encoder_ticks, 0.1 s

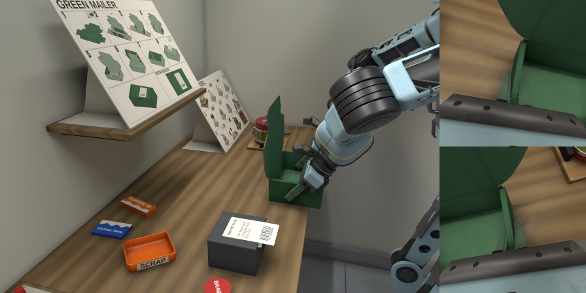R joints 64 32 -105 101 13 -67 99, 437 -139 778, 59 -1 -80, -2 -100 0, 9. L joints 78 19 -123 97 20 -64 114, 442 86 779, 59 -2 -80, -2 -100 0, 10. Torso joints 514. Base. Camera 363 966 1286, 29 -88 -38, -95 -31 -2
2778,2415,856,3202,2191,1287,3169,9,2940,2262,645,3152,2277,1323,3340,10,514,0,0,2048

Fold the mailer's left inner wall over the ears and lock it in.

2780,2417,854,3203,2191,1290,3166,0,2934,2260,643,3142,2271,1327,3343,8,513,0,0,2048
